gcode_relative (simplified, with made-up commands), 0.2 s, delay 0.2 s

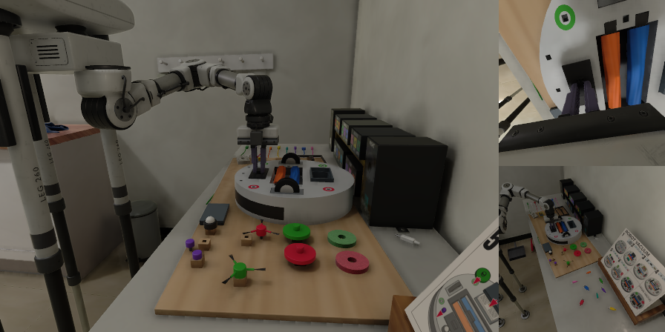R 629 70 99, 0 0 -100, 100 -3 0, 11. Base. Camera 720 -696 339, -15 95 -29, 99 15 -2

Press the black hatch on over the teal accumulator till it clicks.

G91 G1 X0.0 Y0.0 Z1.7 A-0.2 B0.0 C0.2 S25.6
